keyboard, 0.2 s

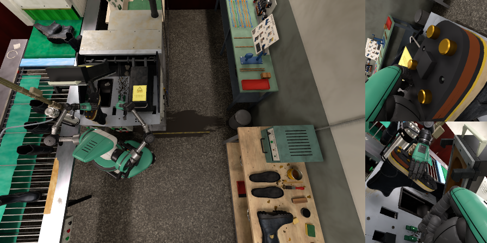R -546 1253 476, -18 96 19, -95 -23 23, 0, tips 21 44 81, 17 48 125, 7 44 74, -10 40 66, -22 38 60. L -906 1393 539, -1 90 44, -100 -4 7, 80, tips 21 -1 125, 21 -95 125, 4 -97 125, -12 -98 122, -27 -91 108. Base. Camera 2448, 1 96 27, 100 -1 0

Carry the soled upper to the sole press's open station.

L> a7 f2 w21 i1 q2 x15
